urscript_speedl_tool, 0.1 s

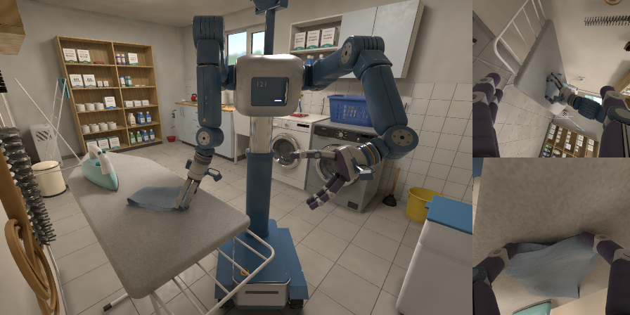R -167 398 679, -35 93 1, -16 -5 -99, 101, tips 0 -54 145, 12 45 147, -12 84 142. L 177 244 500, -91 40 -4, -40 -92 -1, 126, tips 0 76 146, 12 -74 147, -12 -74 147. Camera 1296, 0 34 94, 100 0 0

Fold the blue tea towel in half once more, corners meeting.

speedl(in_tool([0.000, 0.000, 0.000, 0.00, 0.00, 0.00]), a=5) # right
rq_move(50) # right
set_thumb([0.000, 0.012, 0.009]) # right
set_index([0.000, 0.011, -0.002]) # right
set_middle([0.000, 0.000, 0.000]) # right
speedl(in_tool([0.000, 0.000, 0.000, 0.00, 0.00, 0.00]), a=5) # left
rq_move(0) # left
set_thumb([0.000, 0.000, 0.000]) # left
set_index([0.000, 0.000, 0.000]) # left
set_middle([0.000, 0.000, 0.000]) # left
